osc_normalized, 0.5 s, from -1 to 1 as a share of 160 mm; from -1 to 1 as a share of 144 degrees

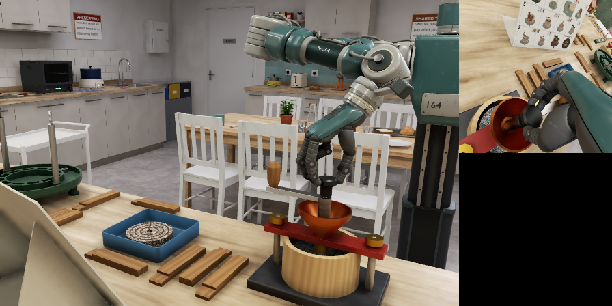R 515 -180 1134, 1 3 -100, 53 -85 -2, 29, tips 13 24 124, 24 68 125, 6 69 124, -10 43 56, -22 41 51. Base. Camera 1236 -16 1357, -86 -44 -24, -46 89 1

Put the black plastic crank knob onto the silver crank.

[-0.002, -0.005, 0.004, -0.005, -0.004, -0.319, 0.71, 0.005, 0.016, -0.013, 0.000, -0.004, -0.003, 0.001, -0.004, -0.002, 0.000, 0.000, 0.000, 0.000, 0.000, 0.000, 0.000, 0.000, 0.000]
